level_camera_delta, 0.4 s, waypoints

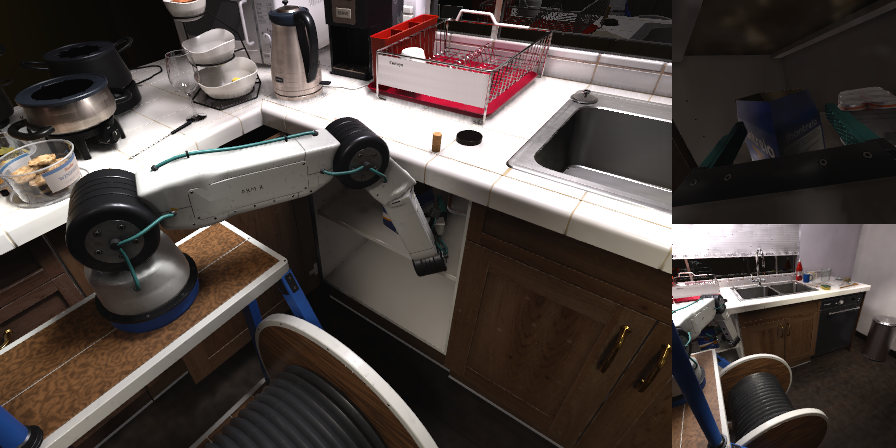R 199 739 1009, 3 -16 99, 100 0 -3, 110. Camera 1410, -4 63 78, 100 7 0

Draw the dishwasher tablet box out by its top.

R495501514500497500500
